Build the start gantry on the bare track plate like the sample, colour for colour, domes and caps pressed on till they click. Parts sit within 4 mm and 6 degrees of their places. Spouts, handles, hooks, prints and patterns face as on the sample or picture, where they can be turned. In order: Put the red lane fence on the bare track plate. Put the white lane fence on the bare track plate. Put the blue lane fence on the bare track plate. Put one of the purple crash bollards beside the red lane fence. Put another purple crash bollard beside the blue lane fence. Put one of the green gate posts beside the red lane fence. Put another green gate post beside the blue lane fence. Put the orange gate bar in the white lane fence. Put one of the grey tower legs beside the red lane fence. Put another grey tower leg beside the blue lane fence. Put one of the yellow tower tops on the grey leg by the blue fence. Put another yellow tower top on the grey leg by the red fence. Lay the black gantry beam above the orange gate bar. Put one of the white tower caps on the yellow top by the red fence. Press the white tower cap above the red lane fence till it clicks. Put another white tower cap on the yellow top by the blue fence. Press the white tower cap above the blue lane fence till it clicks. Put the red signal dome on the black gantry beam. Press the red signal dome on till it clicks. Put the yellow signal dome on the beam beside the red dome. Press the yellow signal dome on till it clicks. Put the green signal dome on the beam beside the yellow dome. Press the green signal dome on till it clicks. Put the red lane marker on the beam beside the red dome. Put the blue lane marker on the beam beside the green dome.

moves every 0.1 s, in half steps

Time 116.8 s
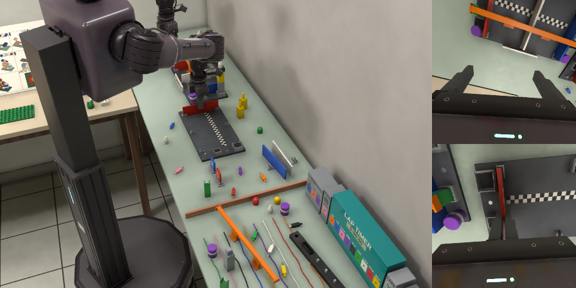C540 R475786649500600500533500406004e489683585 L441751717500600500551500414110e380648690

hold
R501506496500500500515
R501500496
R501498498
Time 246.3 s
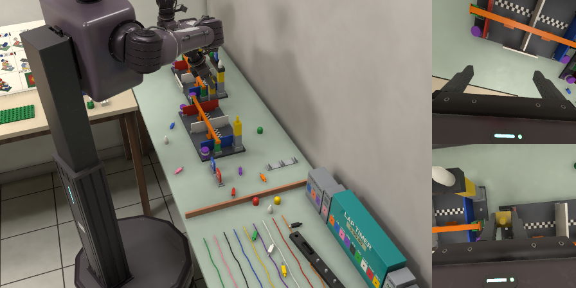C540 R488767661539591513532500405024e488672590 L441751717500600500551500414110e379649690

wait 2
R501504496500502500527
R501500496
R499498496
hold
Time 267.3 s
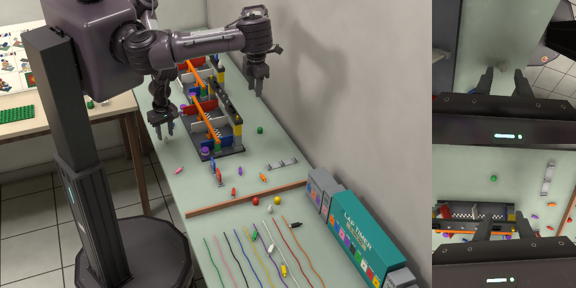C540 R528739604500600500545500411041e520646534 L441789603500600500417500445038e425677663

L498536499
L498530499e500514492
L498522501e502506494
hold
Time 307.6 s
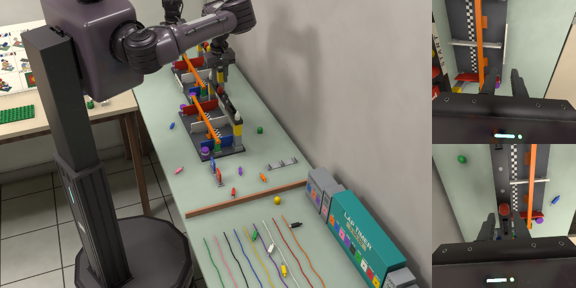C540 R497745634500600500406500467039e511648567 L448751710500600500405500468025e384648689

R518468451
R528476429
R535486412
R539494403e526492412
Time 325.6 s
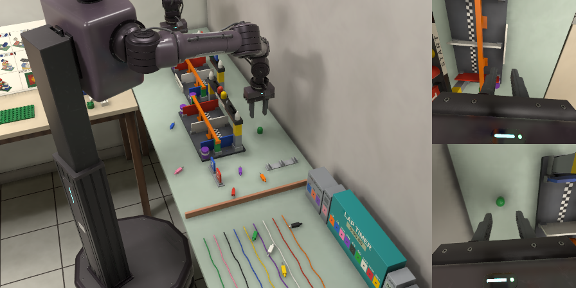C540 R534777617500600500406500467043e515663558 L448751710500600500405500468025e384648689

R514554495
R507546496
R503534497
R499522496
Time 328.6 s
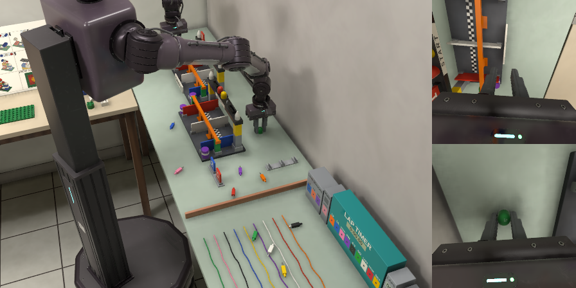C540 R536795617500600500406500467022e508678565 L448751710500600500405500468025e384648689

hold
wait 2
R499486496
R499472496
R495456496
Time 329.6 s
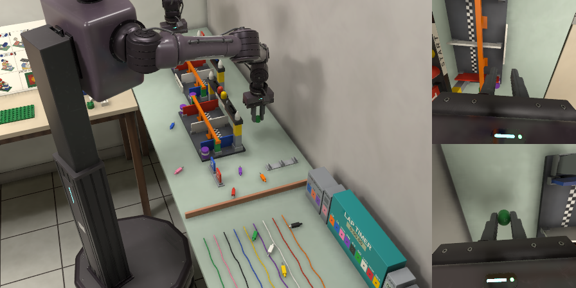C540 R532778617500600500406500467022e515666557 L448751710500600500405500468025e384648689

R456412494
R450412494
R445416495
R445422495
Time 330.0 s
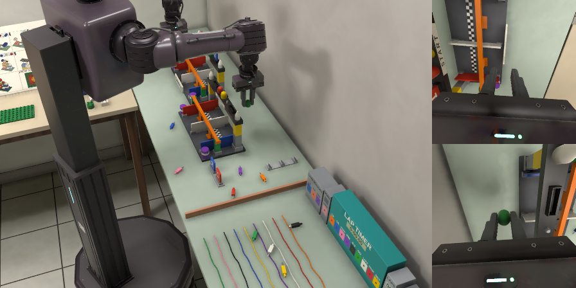C540 R521759617500600501406501467022e518656550 L448751710500600500405500468025e384648689

R445430495
R445440495
R449450496e496472505
R455464496e495472509
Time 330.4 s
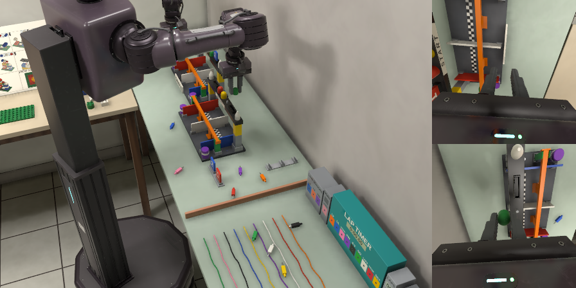C540 R510745616500600500406500467022e518649547 L448751710500600500405500468025e384648689

R460478495e495476511
R472496496e494484515
R484508498e496500514
R494508498
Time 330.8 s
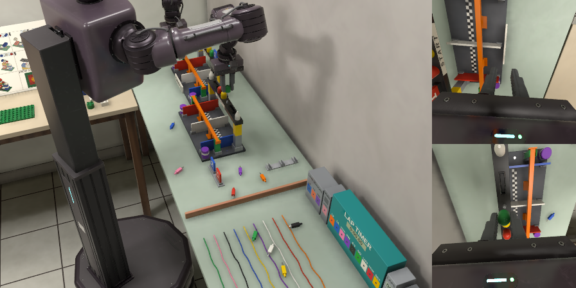C540 R503744616500600500406500467022e518645549 L448751710500600500405500468025e384648689

hold
R499500496
hold
R499502498
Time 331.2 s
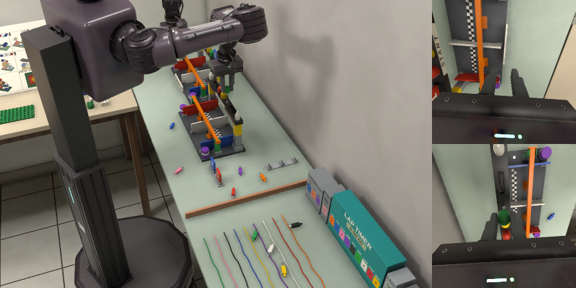C540 R503744616500600500406500467022e518646549 L448751710500600500405500468025e384648689

R499526498
R499550498
R500546500
R499528498
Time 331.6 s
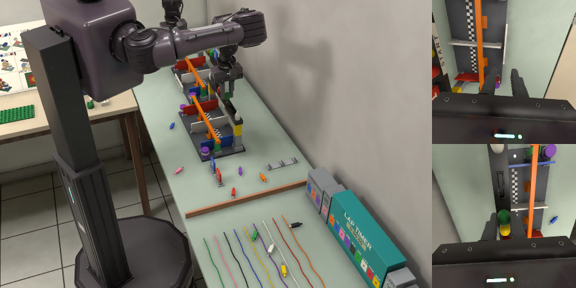C540 R503752616500600500406500467022e518650551 L448751710500600500405500468025e384648689

R499516498
R497512497
R499512498
R499514496
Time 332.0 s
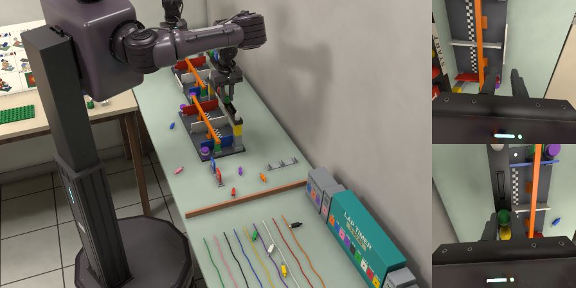C540 R503756616500600500406500467022e518652551 L448751710500600500405500468025e384648689

R499512496
R497514495
hold
hold
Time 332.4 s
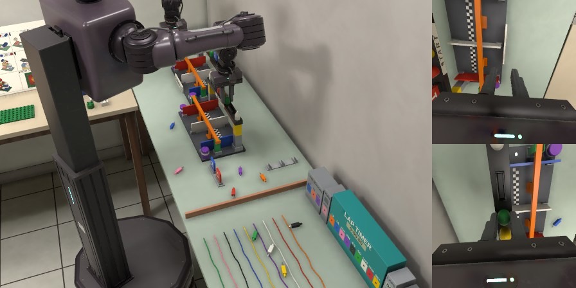C540 R503756616501600501406501467022e517653552 L447751710500600500405500468025e384648689

hold
R499506496499500502510
R497500495499500502509
R497498495500500500500
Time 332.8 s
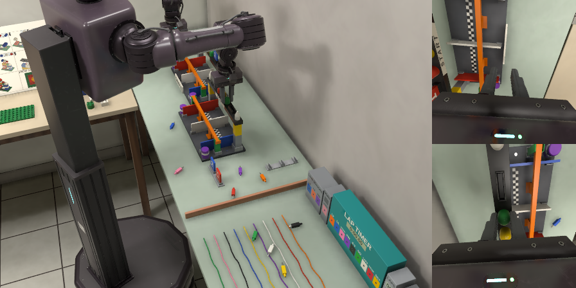C540 R503756616500600500406500467024e518653552 L448752710500600500405500468025e384648689

hold
R499496498
R499494498
R499486498
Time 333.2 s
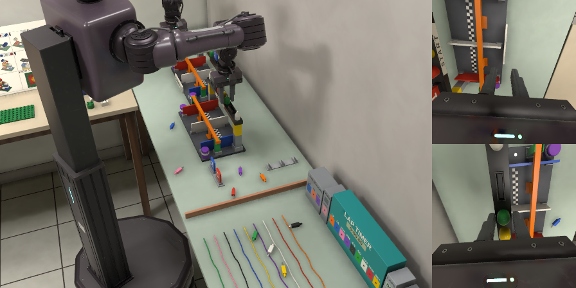C540 R503756616500600500406500467031e518653551 L448751710500600500405500468025e384648689

R501476498
R501472498
R501474498e497480503
R499484496e499490502
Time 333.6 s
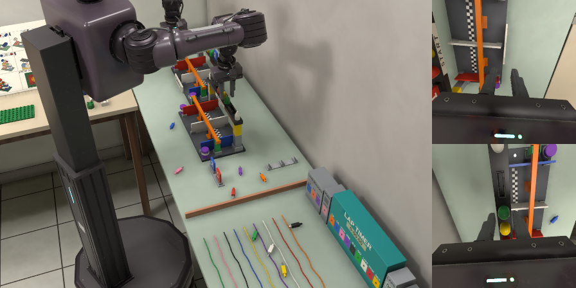C540 R503751616500600500406500467031e518649550 L448751710500600500405500468025e384649689

R499494498e499500504
hold
hold
R501498498500500500469
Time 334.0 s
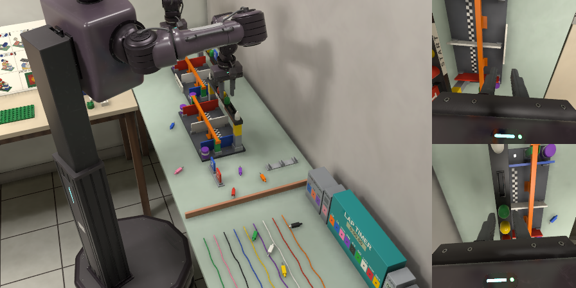C540 R503750616500600500406500467031e518649550 L448751710500600500405500468025e384648689

hold
R499502496
hold
R501502498
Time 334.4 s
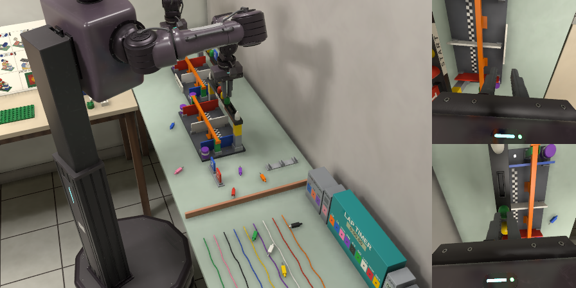C540 R503751616500600500406500467003e518649550 L448751710500600500405500468025e384648689

R501504498
R499508496
R499512496
R497518495
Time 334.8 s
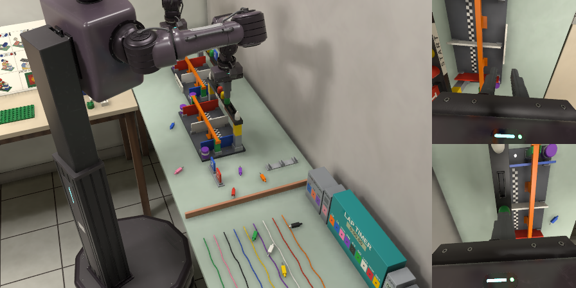C540 R503751616500600500406500467000e518650550 L447751710500600500405500468025e384648689

R498522493
R500526494
R500530494
R498534491
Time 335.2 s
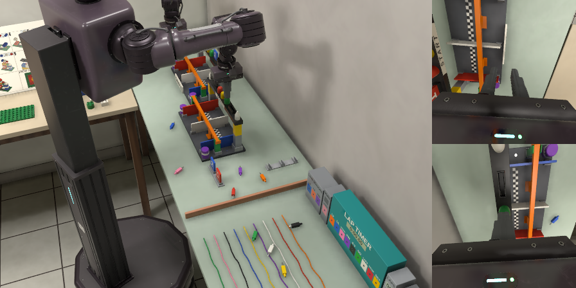C540 R503751616500600501406501467000e518650551 L447751710500600500405500468025e384648689

R498536491
hold
hold
hold
R498526491
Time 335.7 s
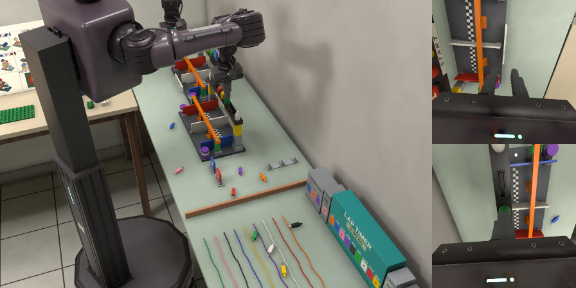C540 R503752616501600501406501467000e518650551 L447751710500600500405500468025e385649689

R498516491
R498506493
R497496495
R497494495
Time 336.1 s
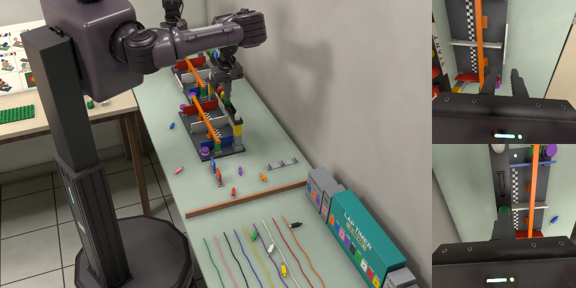C540 R503751616500600500406500467000e518650550 L448752710500600500405500468025e384649689

hold
hold
R499498498
R501498498500500500526
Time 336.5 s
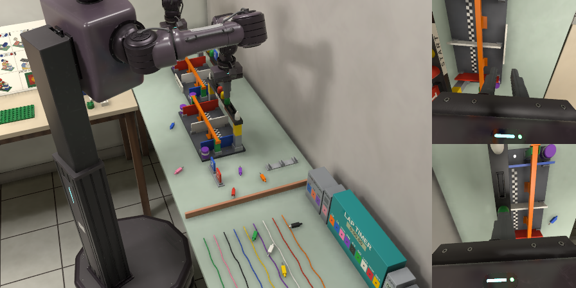C540 R503751616500600500406500467000e518650550 L448751710500600500405500468025e384648689

R501496498
R501490498
R499478498
R498470493
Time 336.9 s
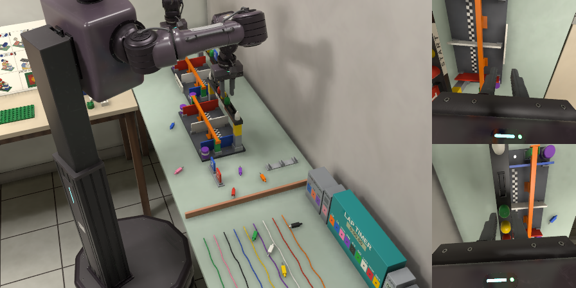C540 R503748616500600500406500467026e518649550 L448751710500600500405500468025e384648689

R496466478
R493466459e505478466
R491476435e509484444
R490492416e509496430
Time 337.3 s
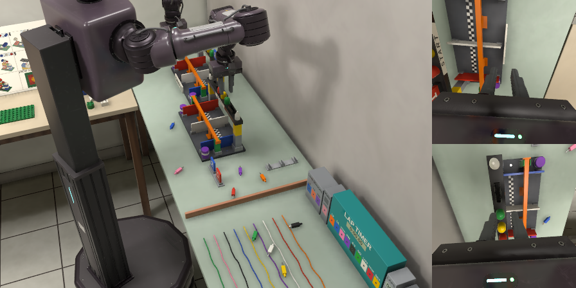C540 R502742608500600500406500467026e519645541 L448751710500600500405500468025e384648689

R487510405e507506423
R487520403e503512422
R487528403e497516418
R487536405e493520421
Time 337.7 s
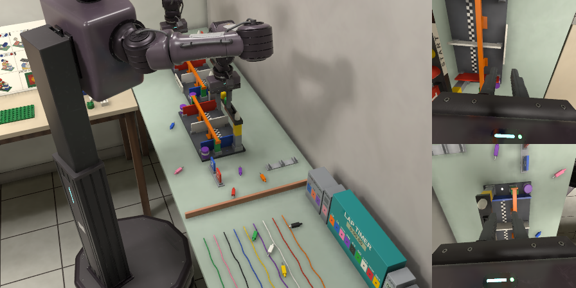C540 R499746586500600500406500467026e520647522 L448751710500600500405500468025e384648689

R486540409
R485544411
R486550413
R488552416e468540419
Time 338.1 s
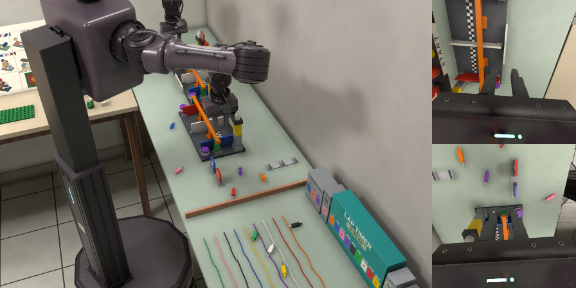C540 R497756567500600500406500467026e516653504 L448751710500600500405500468025e384648689

R488556422e465544422
R490558431
R493558444
R493556459
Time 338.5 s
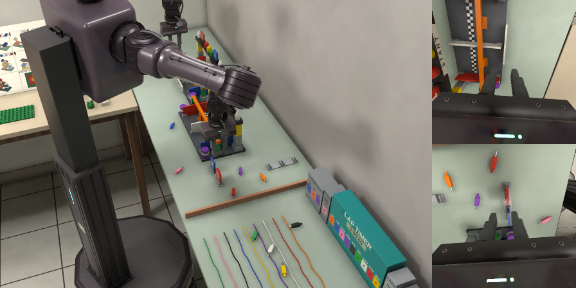C540 R495769551500600500406500467026e508660490 L448751709500600500405500468025e384648689

R495550474e494518492
R496544484e501516502
R496534491
R499524498
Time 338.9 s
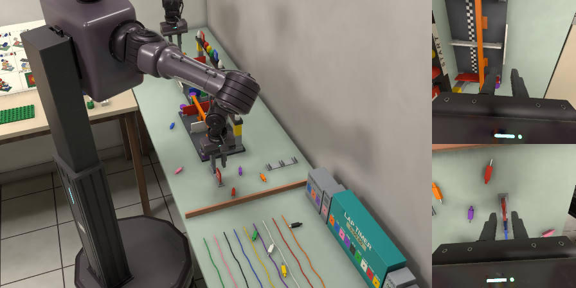C540 R494779547500600500406500467026e508663489 L448751710500600500405500468025e384648689

R498512499
hold
hold
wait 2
R498500501
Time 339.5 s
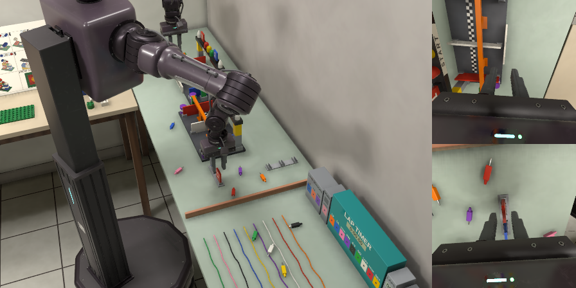C540 R494781547500600500406500467026e508663490 L448751710500600500405500468025e384648689

hold
hold
hold
R500510500
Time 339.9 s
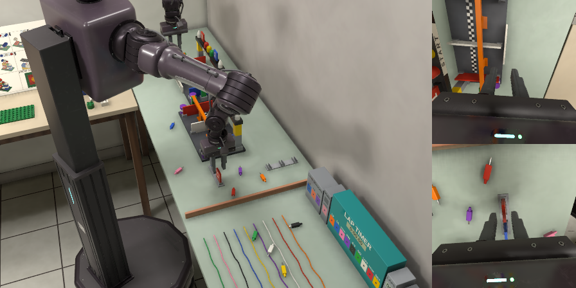C540 R494781548500600500406500467026e508664490 L448751710500600500405500468025e384648689

R500520500
R499526498e504518509
R499528498
R498524499
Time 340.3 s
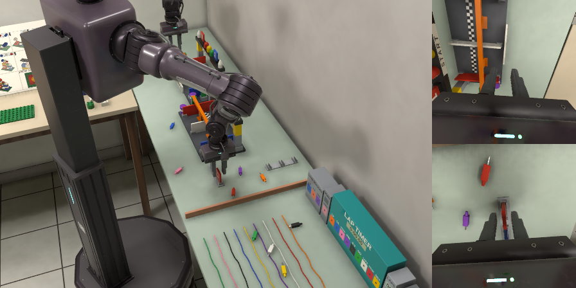C540 R494787547500600500406500467026e509667492 L448751710500600500405500468025e384648689

R498516499
R499508498
hold
hold
R498498499500500500474
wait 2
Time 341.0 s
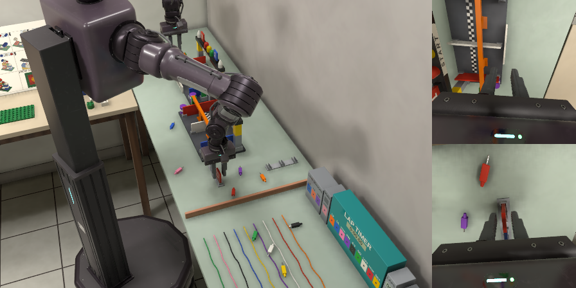C540 R494789547500600500406500467026e510668494 L448751710500600500405500468025e384648689

hold
hold
hold
hold
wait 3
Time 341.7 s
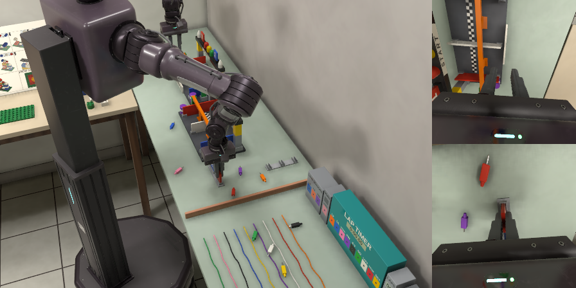C540 R494789547500600500406500467005e510668494 L448751710500600500405500468025e384648689

R498486499
R498470499
R499456502
R500444508
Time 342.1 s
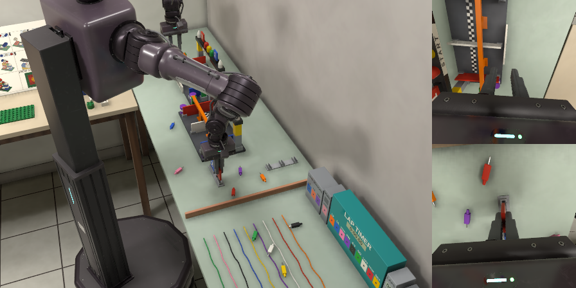C540 R494783548500600500406500467005e508665491 L448751710500600500405500468025e384648689

R498436529500500500500
R497432549
R498436568
R498442582e541494576
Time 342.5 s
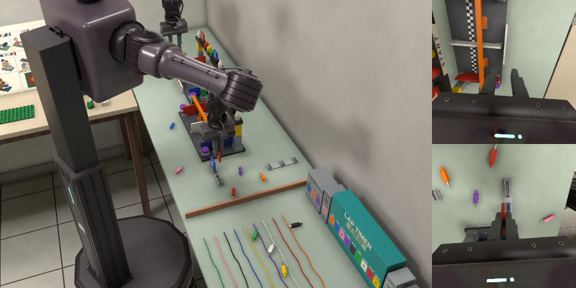C540 R494769558500600500406500467005e511663494 L448751710500600500405500468025e384648689

R496448590e542492595
R495452592
R495456592
R495456592
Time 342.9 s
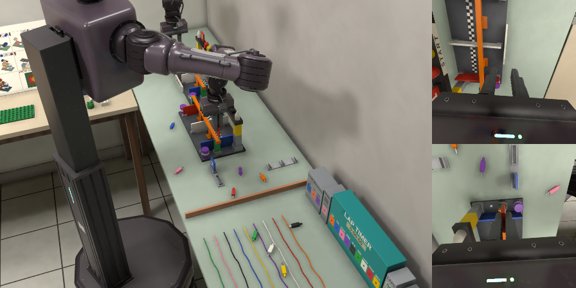C540 R494758579500600500406500467005e519662515 L448751710500600500405500468025e384648689

R495458592e514474601
R497460595e508454606
R498462597e499454601
R497462595e491458595
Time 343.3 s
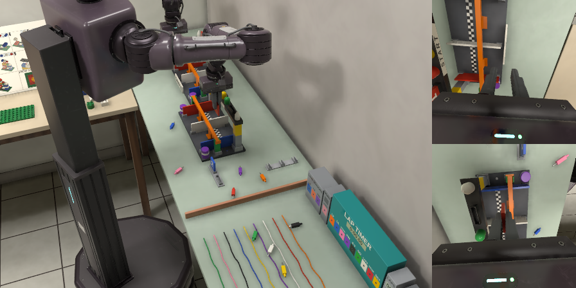C540 R493749600500600500406500467005e520654537 L448752710500600500405500468025e384648689

R497462595e483452593
R497464593e473448592
R497464595e468462587
R497466595e465482582
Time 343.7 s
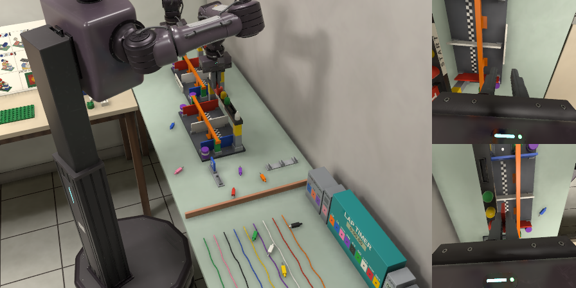C540 R493741622500600500406500467005e515644557 L448752710500600500405500468025e384648689

R497470593
R499478587
R498498574
R496522559
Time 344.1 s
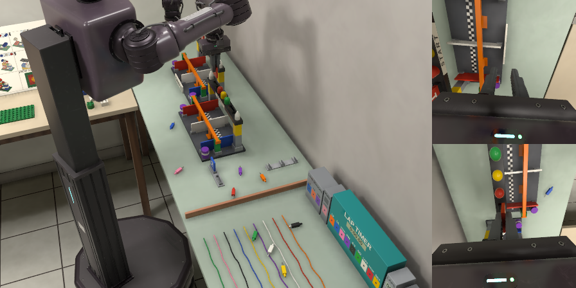C540 R492737642499600500406499467005e506643573 L448751710500600500405500468025e384648689

R499538533
R501542511
R502536499
R499526496
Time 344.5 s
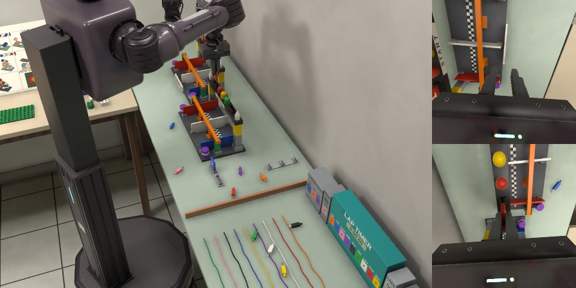C540 R492746647500600500406500467005e503649579 L448751710500600500405500468025e384648689

R499512496
hold
hold
hold
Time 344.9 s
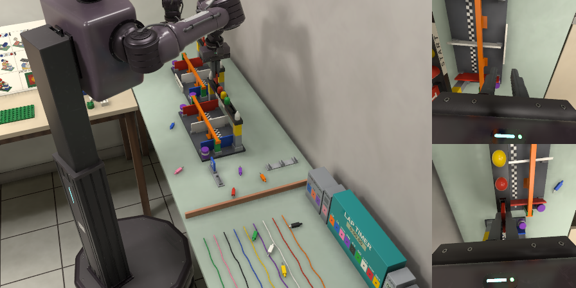C540 R492748647500600500406500467005e503650579 L448751710500600500405500468025e384648689

hold
hold
R500500494
hold
R500498494
